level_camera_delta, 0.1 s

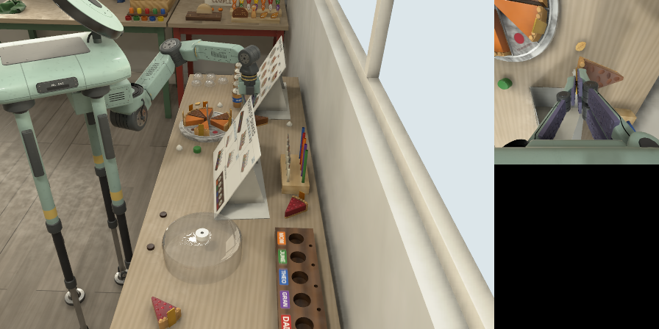R 24 898 1693, 1 100 0, 99 -1 11, 2. Base. Camera 1045, 1 57 82, 100 -2 0

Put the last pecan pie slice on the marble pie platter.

R445491522500486501499 B500500500
